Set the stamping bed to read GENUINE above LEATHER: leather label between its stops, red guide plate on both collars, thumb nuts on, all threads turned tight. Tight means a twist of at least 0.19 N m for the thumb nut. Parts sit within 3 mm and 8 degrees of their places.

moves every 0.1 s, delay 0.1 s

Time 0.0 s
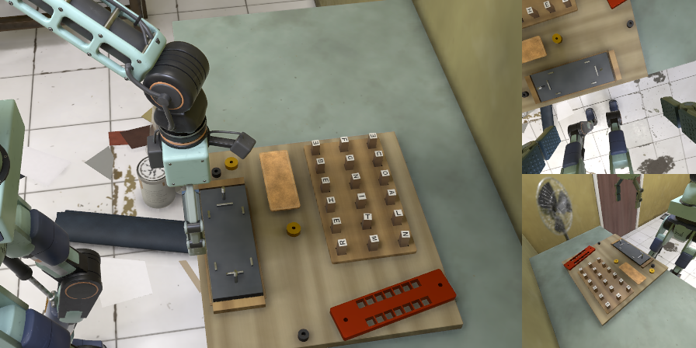C551 R470721409499600500513500401138e395611431

hold
B505500501
B518499502
B534497504
B545497505
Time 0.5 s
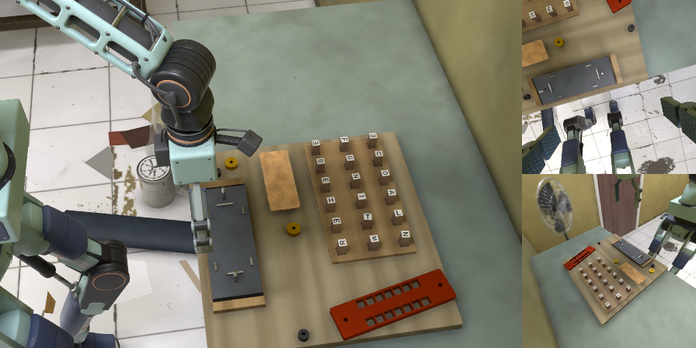C551 R474721410500600500513500401138e398611432

B547497506
B539497505
B525498503
hold
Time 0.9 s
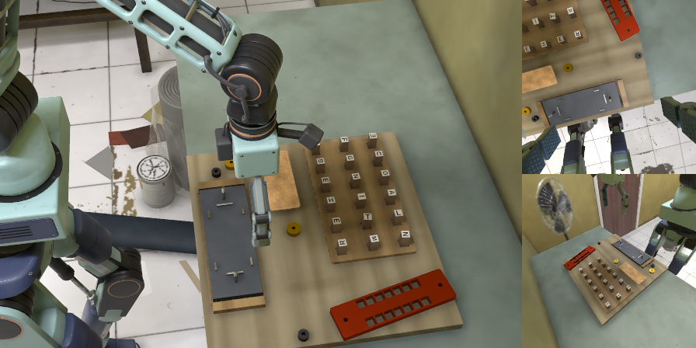C551 R495721413499600500515501401138e420611434

hold
hold
hold
hold
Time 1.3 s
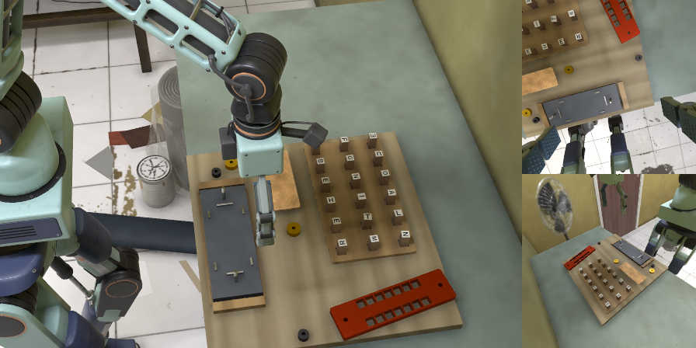C551 R494721413499600500515501401138e420611434

hold
R500501502500497500500
R501503506500493500500
R503506516500483500500
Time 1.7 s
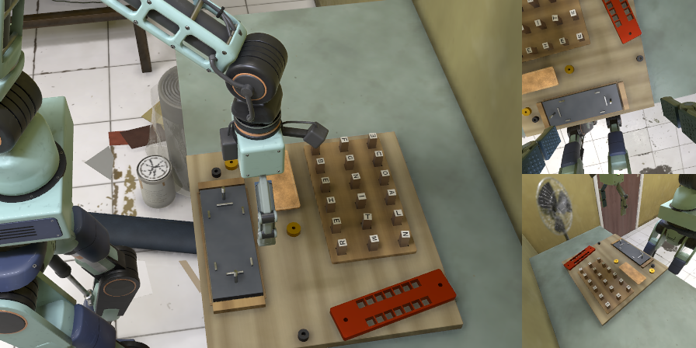C551 R495722414499600500520501402138e420611434

R504510525500473500500
R506514532500464500500
R506515537500459500500
R507515539500458500500
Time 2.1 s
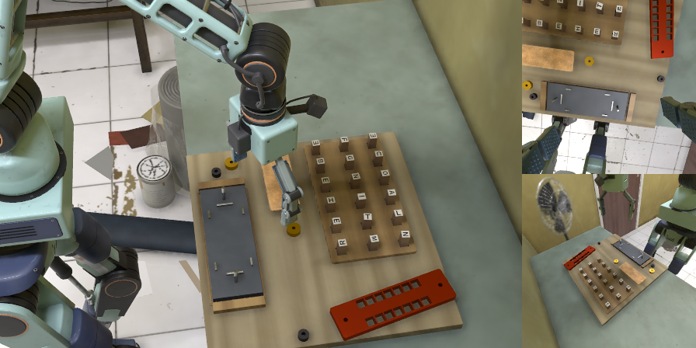C551 R497727428499600500566501425138e423611435

R507516540500457500500
R507516539500456500500
R506515538501458500500
R505513533501463499500
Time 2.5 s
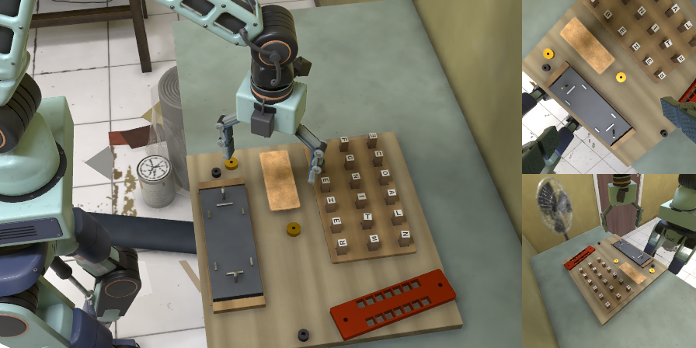C551 R500734445499600500598501481138e429614436

R505511528501469499500
R503507518500480500500
R502504510500489500500
hold
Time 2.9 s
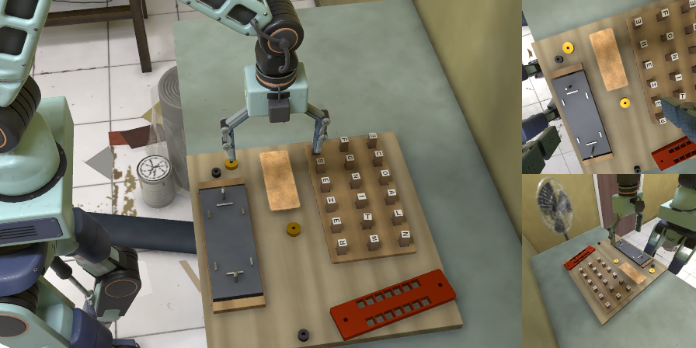C551 R501738453499600499599501514138e432615437

hold
hold
hold
R500503504500500500460
R501508510500500500460
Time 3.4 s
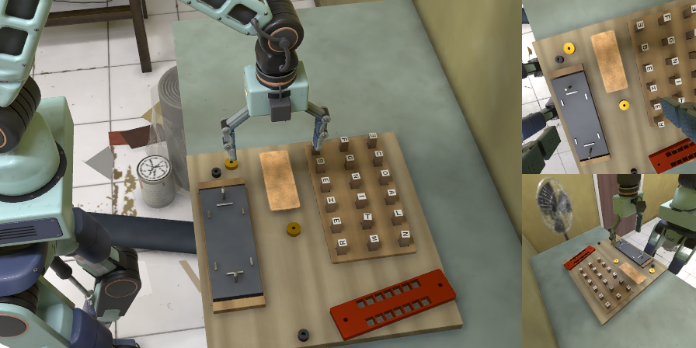C551 R501738454499600500599501515138e433615437

R504518522500500500460
R506527532500500500460
R506535535500500500460
R505538529500500500471
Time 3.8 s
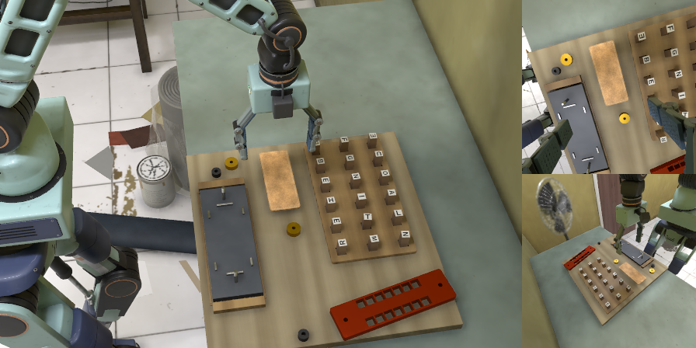C551 R502745463499600500599501516104e439619440

R503538518
R501538508
R500535501
R499531499
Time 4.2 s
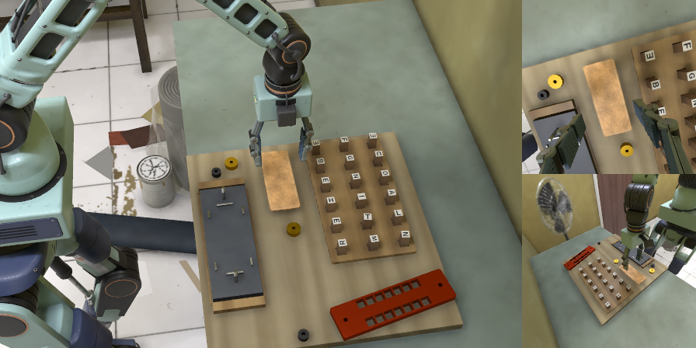C551 R504762471498600499599502516075e451627445

R500521499
R500510500
hold
hold
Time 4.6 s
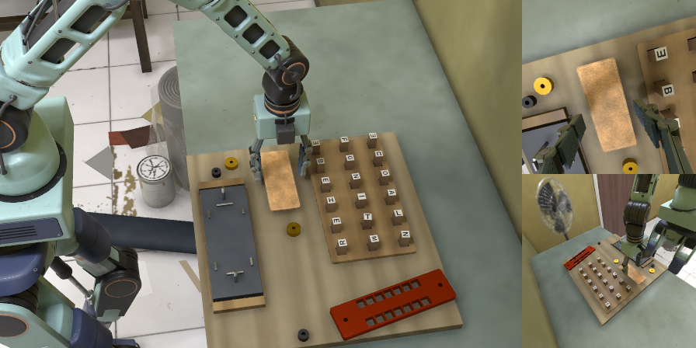C551 R503772471499600500599501515075e457632446

hold
R500504501
R500508502
R500510502
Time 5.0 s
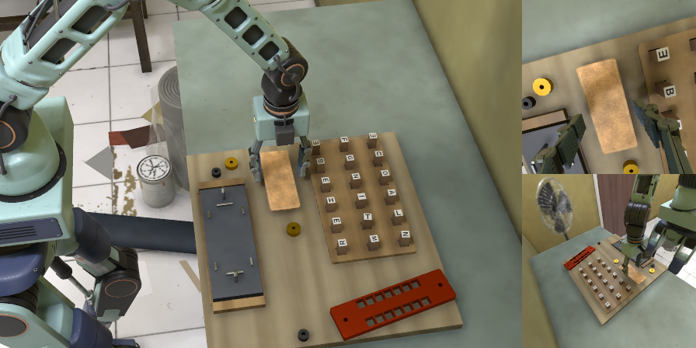C551 R503773471499600500599501516075e457632447

R500509500
R500507499
R500505500
hold
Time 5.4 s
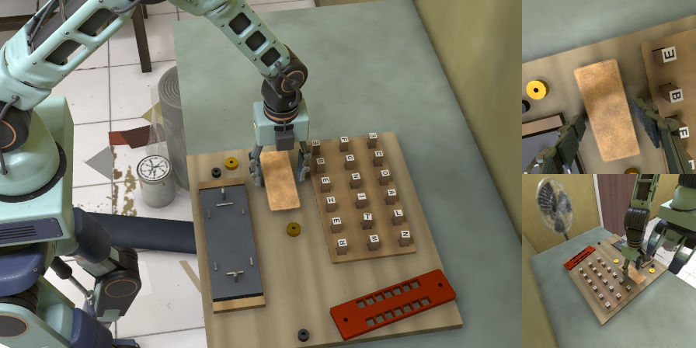C551 R503776472499600500599501516075e459635448

hold
R500500500500500499483
hold
hold
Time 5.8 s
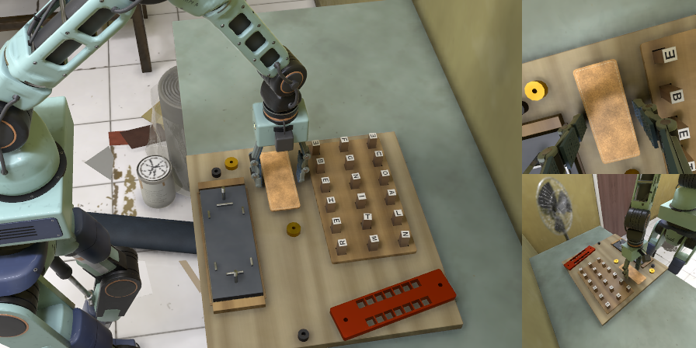C551 R503777472500600500599500515062e459635448

hold
hold
R500500500500500500497
hold
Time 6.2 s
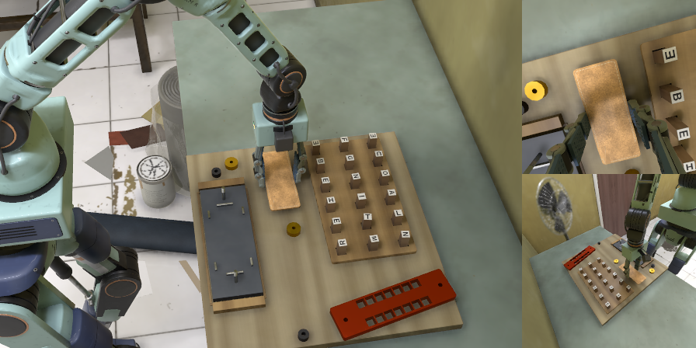C551 R503777472500600500599500515056e459635448

hold
R500496500
R500490500
R499480500
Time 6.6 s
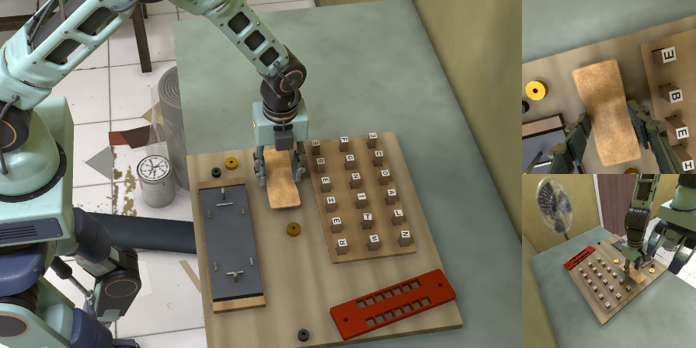C551 R503776472500600500599500515056e459634448

R499472499
R496473494
R491480487
R483489474
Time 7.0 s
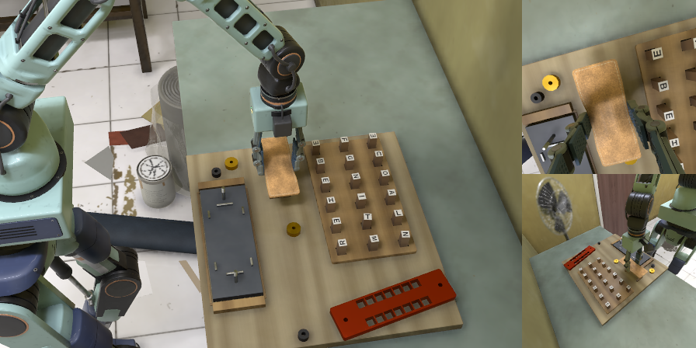C551 R502765470500600500599500516056e452628445

R475496461
R469499453
R468500452
R469500453
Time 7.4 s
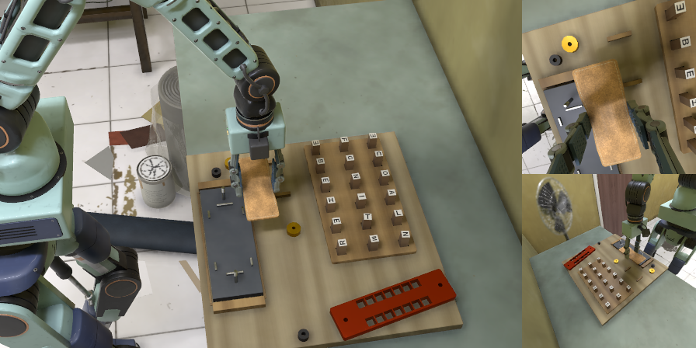C551 R489763450500600500599500515056e441620435

R472501458500501500500
R480505470
R489509483
R496513493
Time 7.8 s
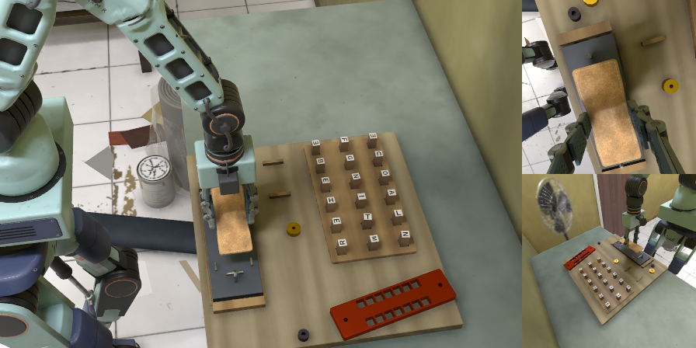C551 R480765437501600501599499515056e437618429

R499515498
R500511500
R500506500
R500502500
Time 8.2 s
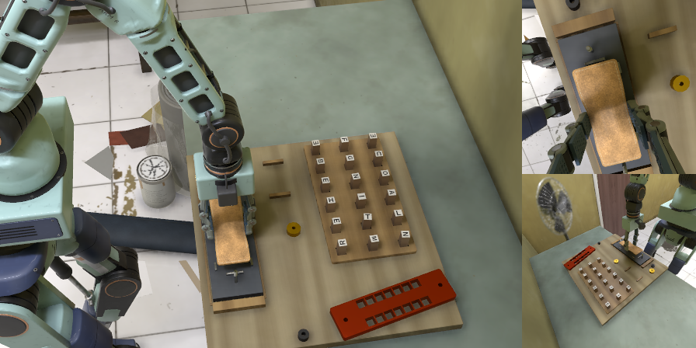C551 R480770436500600501599500515056e441621429

hold
hold
R500504500
R500508500
R500510500
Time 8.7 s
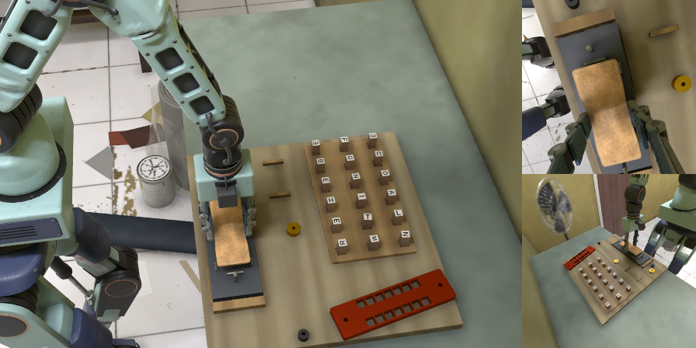C551 R480771436500600500599500515056e442621429

R500510500
R500507500
R500505500
hold
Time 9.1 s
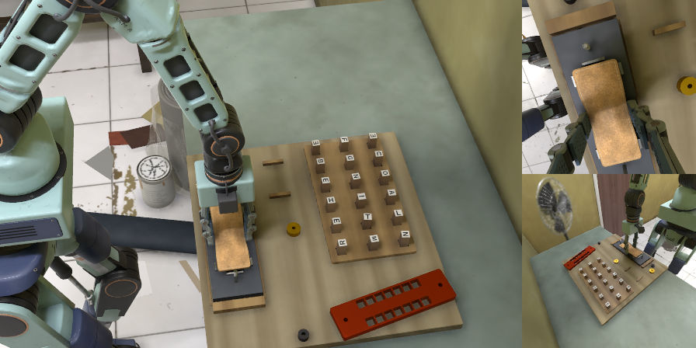C551 R480775436500600500599500515056e446624429

R500501500
hold
hold
R500501500501500500512
hold
